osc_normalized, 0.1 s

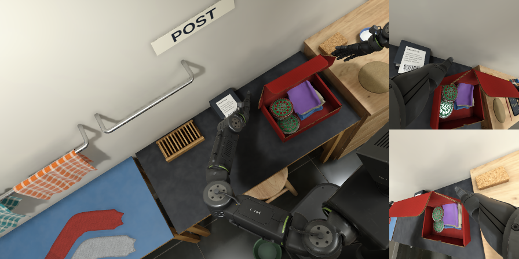R 429 -389 234, -1 94 -33, 74 -21 -63, 25, tips 47 87 63, 22 120 82, 4 129 86, -14 122 82, -33 103 72. L 541 -61 232, -42 -86 -30, -80 20 56, 23, tips 47 -87 62, 22 -118 85, 4 -129 86, -15 -122 82, -33 -104 71. Base. Camera 138 340 1502, 38 -10 -92, -67 -72 -19

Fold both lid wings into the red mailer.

[-0.005, 0.006, 0.015, -0.015, 0.010, 0.014, 0.39, 0.000, 0.000, 0.000, 0.000, 0.000, 0.000, 0.000, 0.000, 0.000, 0.000, 0.000, 0.000, 0.000, 0.000, 0.000, -0.013, 0.008, 0.013, 0.014, 0.006, -0.020, 0.42, 0.000, 0.000, 0.000, 0.000, 0.000, 0.000, 0.000, 0.000, 0.000, 0.000, 0.000, 0.000, 0.000, 0.000, 0.000, 0.000, 0.000, 0.000]
